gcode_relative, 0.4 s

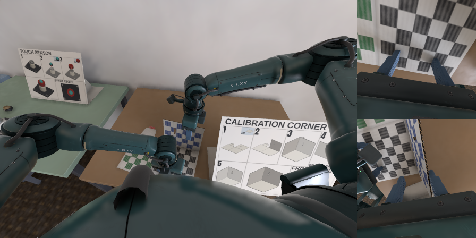R 393 -145 141, 1 0 -100, 85 -52 1, 51. L 296 -33 15, 0 0 -100, -52 -85 0, 70. Base. Camera 104 -19 563, 65 -17 -75, -25 -97 0

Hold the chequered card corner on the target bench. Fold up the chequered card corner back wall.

T1 G91 G1 X-3.0 Y-1.2 Z-0.5 A-0.1 B-0.1 C0.0 S10.9
T2 G91 G1 X0.0 Y0.0 Z0.0 A0.0 B0.0 C0.0 S70.0
